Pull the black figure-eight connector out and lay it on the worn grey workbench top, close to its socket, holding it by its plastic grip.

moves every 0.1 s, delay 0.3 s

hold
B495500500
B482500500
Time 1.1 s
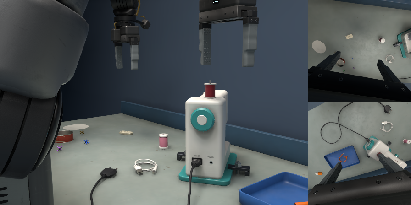C508 R533506401500600500453500588110e496426339 L478511505500600500547500412110e416444497

B468500500
B461500500
B465500501
B478500501
hold
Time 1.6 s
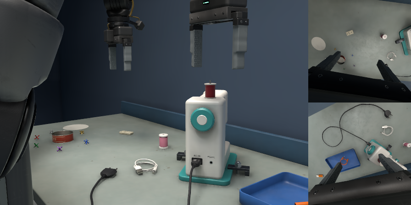C508 R525506397500600500453500588110e490426336 L470512501500600500547500412110e410444493

hold
hold
hold
hold
hold
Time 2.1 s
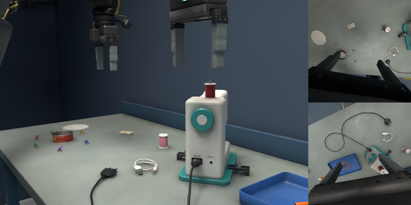C508 R519506394500600500453500588110e481426332 L463512498500600500547500412110e400444489

hold
hold
hold
hold
R498504498503507499492
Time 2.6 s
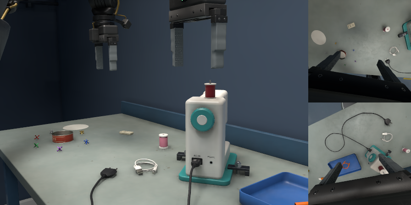C508 R518506393500600500453500588110e481426332 L462512497500600500547500412110e400444489

R498510498506515498484e516502480
R498517496510523499500e532508468
R497521494513530499491e543516461
R496523494514533500500e547522461
R496522495515533501492e538522466
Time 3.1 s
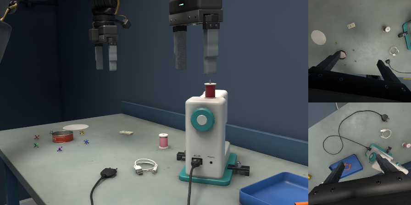C508 R517509393502600506467495594094e484426328 L462511497500600500547500412110e400444489

R497522498515533503500e528518472
R496523499516532505492e521516478
R497523500516531506500
R498524499516532508491
R498524501517531510500
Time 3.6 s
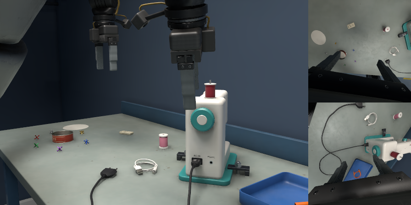C508 R516521391510595528525470592071e504436310 L462511497500600500547500412110e400444489

R499524503517530511492
R500523505516529512500e516517500
R501523507517529513492e515517504
R501523510517528514500
R502522512517527515500
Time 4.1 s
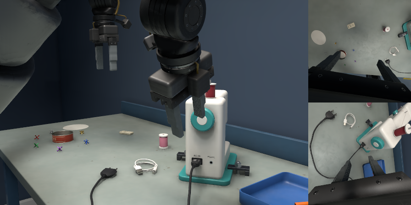C508 R515534391517586548574457552053e515445304 L462511497500600500547500412110e400444489

R504520513517526517500
R505519514516525518500
R505517515515523517500e515522512
R505514515513520516500e511518513
R504509512509515512500e508514509
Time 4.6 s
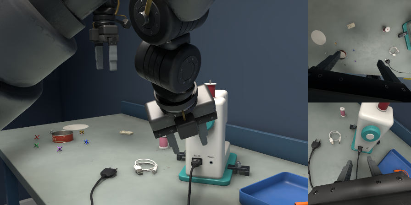C508 R516545397522575563597474497045e524456308 L462511497500600500547500412110e400444489

R503506508506510508500e506510505
R501503504503504504500
hold
R500500499500500500500
hold
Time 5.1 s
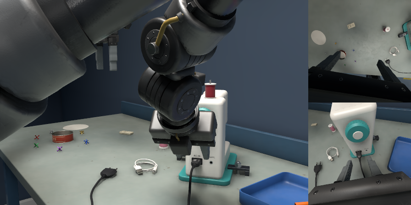C508 R518551403525568569594499466045e529465313 L462511497500600500547500412110e400444489

R500500501
R501504506
R503509512
R504513516
R505514517500500500489
R504512514
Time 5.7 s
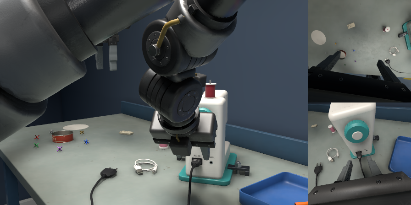C508 R518551404525568569594500466045e530466314 L462511497500600500547500412110e400444489

R502508509
hold
R500501501
hold
R500500500500500500466
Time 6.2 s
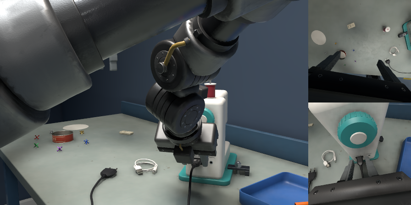C508 R520558412525568569594500466034e532472321 L462511497500600500547500412110e400444489

hold
hold
hold
hold
hold
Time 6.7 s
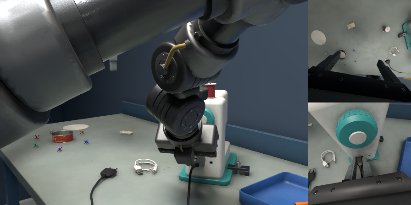C508 R521558412525568569594500466018e532472321 L462511497500600500547500412110e400444489

R498500498
R497500495
R496500491
R494500487
R492500483
R491500480
R491499479 L499498497
R495499485e499495491
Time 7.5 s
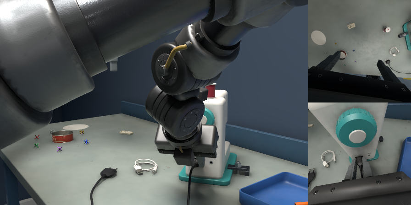C508 R520558411525567569594500466018e533473320 L463512498500600500547500412110e400444489

R497501490
R497501493
R498500495
hold
hold
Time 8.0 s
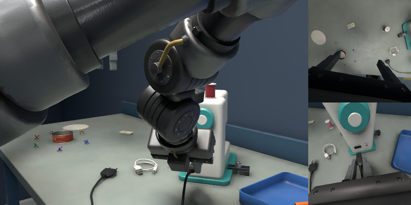C508 R517558403525568569594500466018e533471315 L463511497500600500547500412110e401444489

hold
R500508500
R500516500
R500519500
R501517500 L500500500
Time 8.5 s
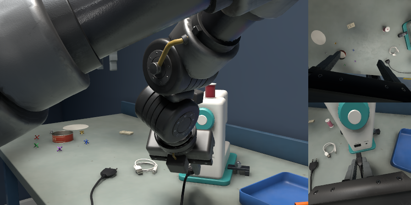C508 R516558401525568569594500466018e533471314 L462511497500600500547500412110e401444489

R500515499
R500512499
R500508500
R500505500
hold
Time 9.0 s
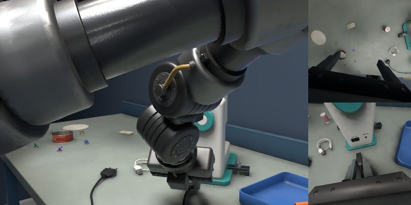C508 R517567401525568569594500466018e536481315 L462511497500600500547500412110e400444489

hold
R500501500500500500518
hold
hold
hold
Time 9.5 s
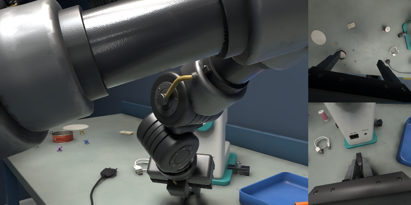C508 R517569401525568569594500466018e537484315 L462511497500600500547500412110e400444489

R498499501500500500519
R498494500e496489503
R499485500500500500523e493479502
R500474498
R499465497500500500523
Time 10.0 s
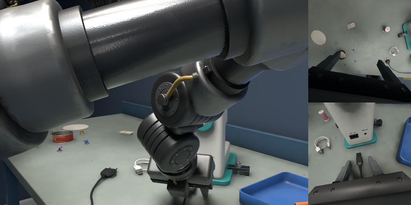C508 R516569401525568569594500466054e537484315 L462511497500600500547500412110e400444489

R498460495
R497459493500500500523
R498466493
R498477495e484476491
R500488497e489485496
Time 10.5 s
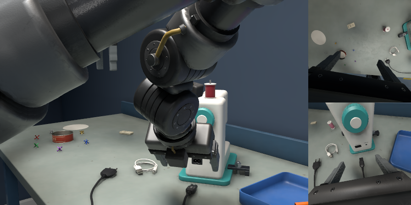C508 R516552400525568569594500466098e532469312 L462511497500600500547500412110e400444489

Re496495500
R500500500
hold
hold
hold
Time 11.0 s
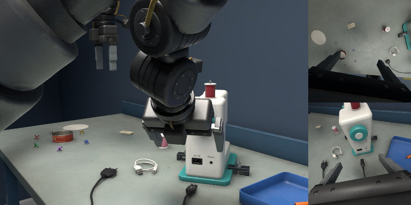C508 R515544398525568569594500466110e525458307 L462511497500600500547500412110e400444489

hold
hold
hold
hold
hold
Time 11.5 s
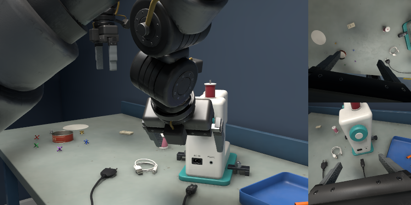C508 R515544398524568569594500466110e525458307 L462511497500600500547500412110e400444489

hold
hold
hold
hold
hold
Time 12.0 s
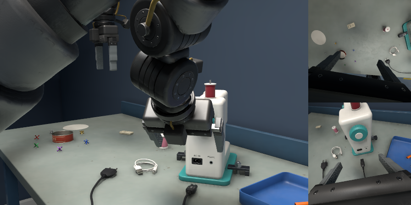C508 R515544398524568569594500466110e525458307 L462511497500600500547500412110e400444489

done
